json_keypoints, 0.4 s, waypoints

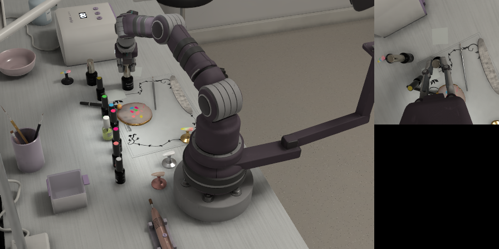R 424 88 70, 46 -7 -88, -16 -99 0, 17. Camera -694 312 831, 72 -26 -65, -32 -95 3
{"arm": {"points": [368.0, 96.5, 175.8, 426.6, 106.1, 69.8, 420.5, 69.1, 69.8]}}

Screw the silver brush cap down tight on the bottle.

{"arm": {"points": [375.1, 117.2, 171.9, 428.0, 96.4, 65.8, 417.7, 79.3, 65.8]}}
